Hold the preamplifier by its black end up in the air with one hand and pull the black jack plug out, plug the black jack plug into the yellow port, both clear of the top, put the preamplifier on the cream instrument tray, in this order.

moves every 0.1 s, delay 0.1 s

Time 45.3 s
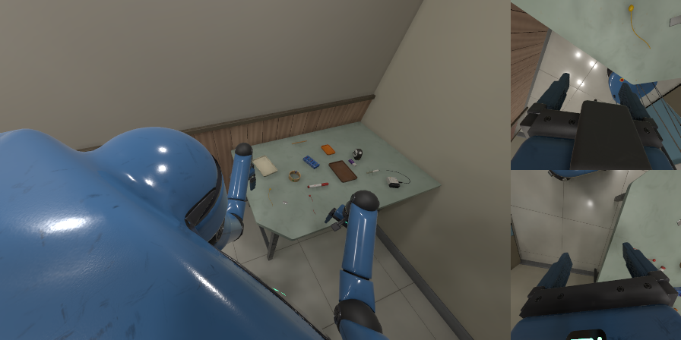C550 R587681320500600500433500574094e561642247 L487687387500600500567500426094e476651311

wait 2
B502499500
B505498500
B507498501
B509497501
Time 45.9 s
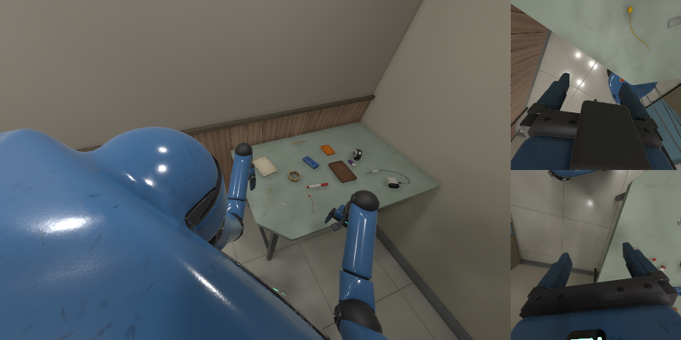C550 R587680320500600500433500574094e561642247 L488687387500600500567500426094e477651311

B511496501
B514495501
B516494501
B517493501
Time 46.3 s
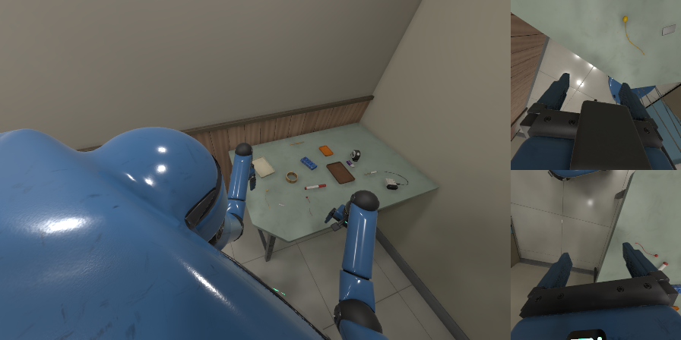C550 R587680320500600500433500574094e560642246 L487687387500600500567500426094e476651311

R501500500 B519493502
B521493502
B523492502
B525491502
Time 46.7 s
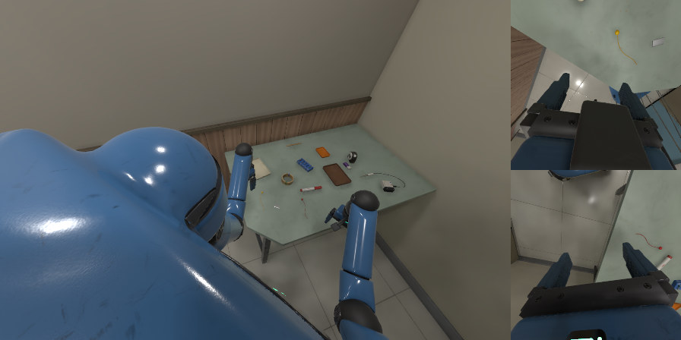C550 R587680320500600500433500574094e560642246 L487687387500600500567500426094e475651311

B527490502
B528490502
B530489502
B532489502
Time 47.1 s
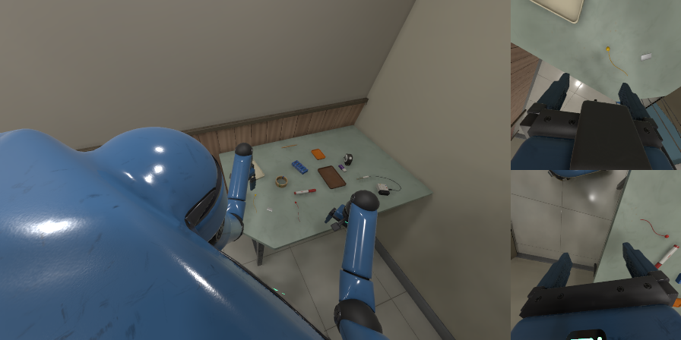C550 R587680320500600500433500574094e559642246 L487687387500600500567500426094e475651310

B533488503
B533488503
B534487503
B536487503
